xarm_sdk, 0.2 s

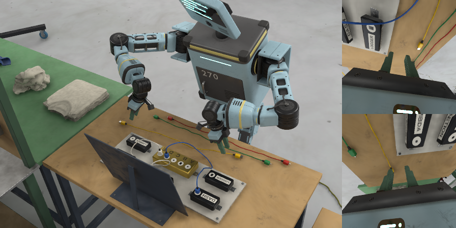R 432 -309 136, 9 -33 -94, 99 15 4, 32. L 407 205 136, -4 30 -95, -100 -8 2, 32. Base. Camera 1569 840 1419, -61 -48 -63, -57 82 -8
right.set_servo_cartesian([431.7, -308.8, 136.5, 177.3, 19.6, 97.7])
right.set_gripper_position(245)
left.set_servo_cartesian([406.7, 205.0, 136.2, 178.8, 17.4, -85.9])
left.set_gripper_position(245)
base.move(0.0, 0.0, 0.0)

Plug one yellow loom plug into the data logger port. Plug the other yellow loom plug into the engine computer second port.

right.set_servo_cartesian([418.1, -347.0, 126.6, 177.5, 29.2, 99.3])
left.set_servo_cartesian([370.9, 201.7, 125.5, 178.5, 26.6, -85.5])
base.move(-0.2, -0.1, 0.0)
